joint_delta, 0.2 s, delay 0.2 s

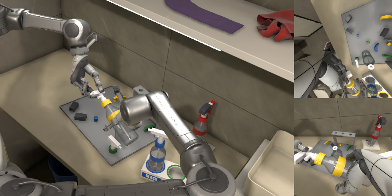R joints 81 54 -74 111 -97 55 -89, 511 13 202, -35 54 -76, 92 6 -39, 58, tips 13 14 134, 25 88 135, 6 88 136, -12 89 131. L joints 74 73 -64 108 -61 74 -14, 519 133 273, 19 -85 -49, 46 -36 81, 10, tips 16 -35 134, 25 -61 135, 6 -60 135, -12 -47 60. Torso joints 714. Base. Camera 29 -606 976, 55 55 -63, 75 -65 10

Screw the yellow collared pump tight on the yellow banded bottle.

R500501500502500500501470t503517501i500486501m500483500r500483500 L504443467390649606613490t491468486i497517493m499513493r500500500 B500500500
